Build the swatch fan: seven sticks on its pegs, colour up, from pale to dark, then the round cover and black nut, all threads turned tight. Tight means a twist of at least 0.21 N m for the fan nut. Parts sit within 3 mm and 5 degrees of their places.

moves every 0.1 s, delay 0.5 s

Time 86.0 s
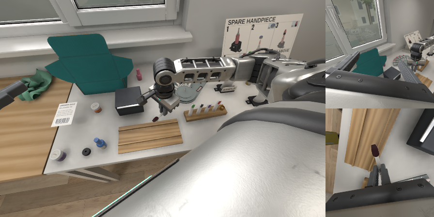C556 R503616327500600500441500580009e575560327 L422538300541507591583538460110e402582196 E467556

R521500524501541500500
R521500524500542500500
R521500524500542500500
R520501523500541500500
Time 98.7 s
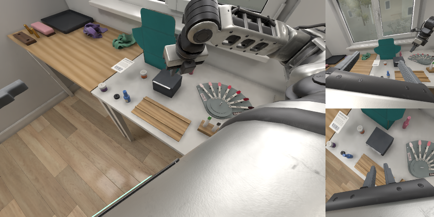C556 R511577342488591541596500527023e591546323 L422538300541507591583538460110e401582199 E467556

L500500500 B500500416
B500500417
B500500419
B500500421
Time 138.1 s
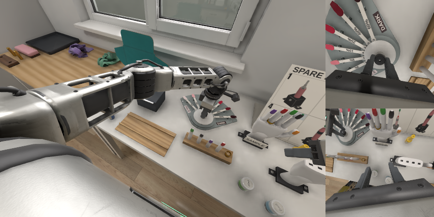C551 R589584282505593537599500487050e624544201 L550624345500600500438500422029e483555321 E526550

L500500500500559500500
L500500500500559500500
L500500500500555500500
L500500500500535500500
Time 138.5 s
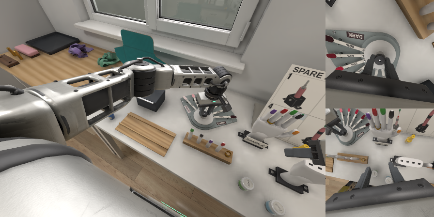C551 R589584282505593537599500487050e624544201 L550624345500600500400500498029e483554321 E526550

L500499500500513500500
hold
hold
hold
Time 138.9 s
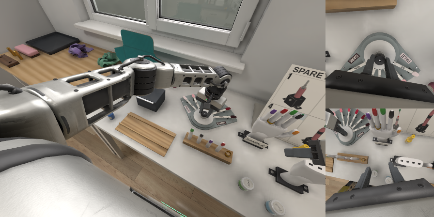C551 R589584282505593537599500487050e624544201 L550624345500600500442500581029e484552322 E526550

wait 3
L500498500500500500510
L500498500500500500509
hold
hold
L500501500500487500514
L500501500500464500500
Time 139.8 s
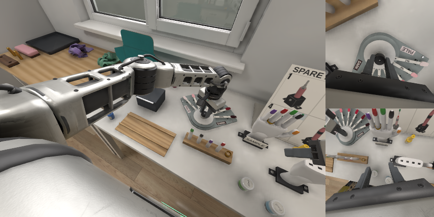C551 R589584282505593537599500487050e624544201 L550624345500600500451500587029e484552322 E526550

L500500500500448500500
L500500500500442500500
L499501499500441500500e499505499
L499500499499442500500
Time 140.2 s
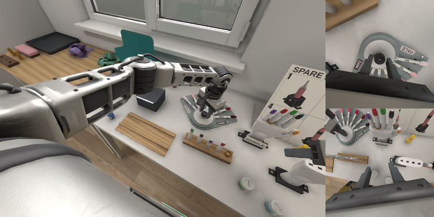C551 R589584282505593537599500487050e624544201 L550624345500600500449500586038e484552322 E526550

L500500500500442500500
L500500501500441500500
L500500500500441500500
L500500500500442500500
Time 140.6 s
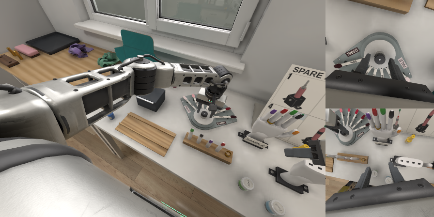C551 R589584282505593537599500487050e624544201 L550624345500600500407500538052e484552322 E526550

L500500499500442500500
L500500500500442500500e500506498
L500500500500442500500
L500500500500441500500
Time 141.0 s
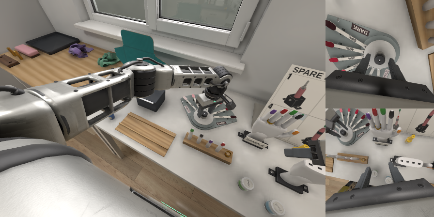C551 R589584282505593537599500487050e624544201 L550624345500600500412500453052e483554321 E526550

L500500500500441500500
L500500500500442500500
L500500500500442500500
L500500500500442500500
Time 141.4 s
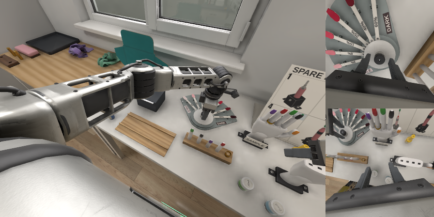C551 R589584282505593537599500487050e624544201 L550624345500600500479500402052e483556321 E526550

L500500500500441500500
L500500500500441500500
L500500500500442500500
L500500500500442500500
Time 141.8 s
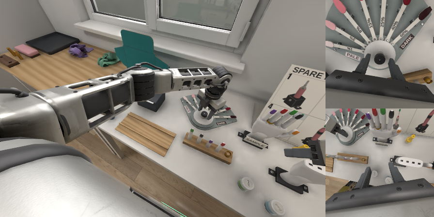C551 R589584282505593537599500487050e624544201 L550624345500600500561500421052e483557320 E526550

L500500500500441500500e502508495
L500500500500441500500
L500501500500455500460
L500500500500478500460
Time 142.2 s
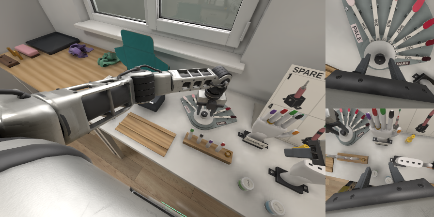C551 R589584282505593537599500487050e624544201 L550624345500600500600500507052e483559319 E526550

L500500500500494500462
hold
hold
hold
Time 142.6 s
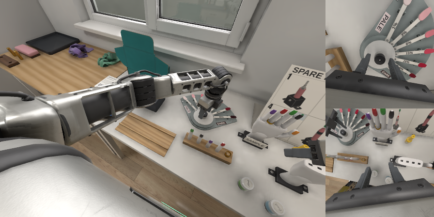C551 R589584282505593537599500487050e624544201 L550624345500600500560500580051e483562317 E526550

L500499500499525500500
L500499500499549500500
L500499500500558500500
L500499500500558500500
L500499500500558500500
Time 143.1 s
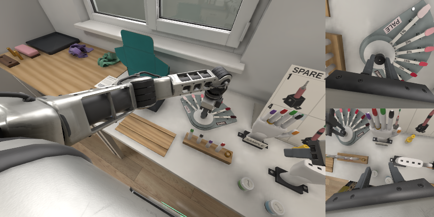C551 R589584282505593537599500487050e624544201 L550625345500600501551499586029e483563317 E526550

L500499500500558500500
L500499500500559500500
L500499500501559500500
L500499500501558500500
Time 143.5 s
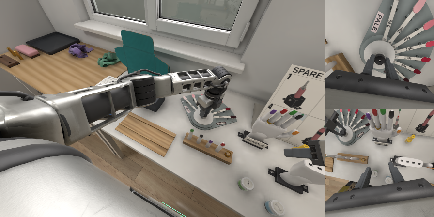C551 R589584282505593537599500487050e624544200 L550625345500600500594500535029e483560318 E526550

L500499500500558500500
L500499500500559500500
L500499500500559500500
L500499500500559500500
